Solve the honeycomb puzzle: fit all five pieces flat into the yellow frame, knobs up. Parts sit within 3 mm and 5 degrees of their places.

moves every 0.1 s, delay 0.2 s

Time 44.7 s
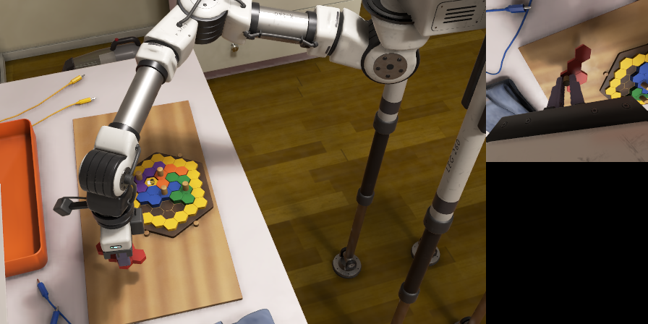C548 R445737409499600500480500598012e477658492

R524501553501486499500
R523503552501486500500
R520510544501488500500
R515517533500491499500
R508519518
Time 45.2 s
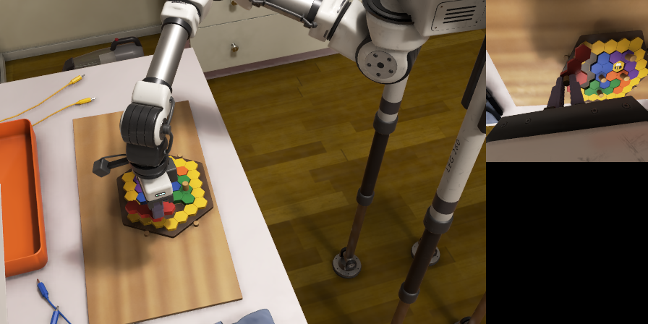C548 R457738435499600500457500590012e485654518

R503516507
R501509501
R500504500
hold
R500500500
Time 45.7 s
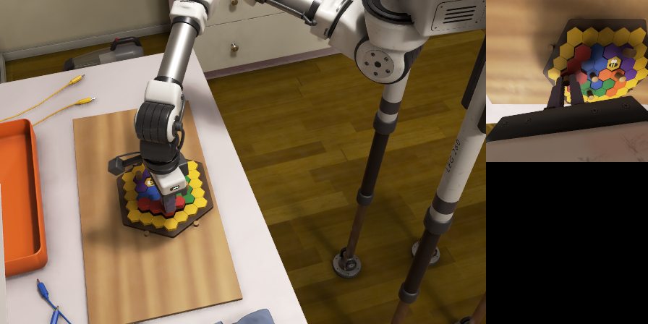C548 R459745439500600500454500589012e486657521

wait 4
R500501500500499500500
R500502500
R500504500
R500505500
R500505500
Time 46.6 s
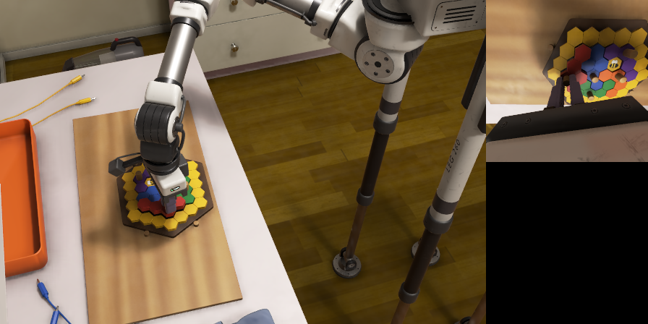C548 R459746439500600500453500588012e486657521

R500506500
R500506500
R500505500
R500502500
hold
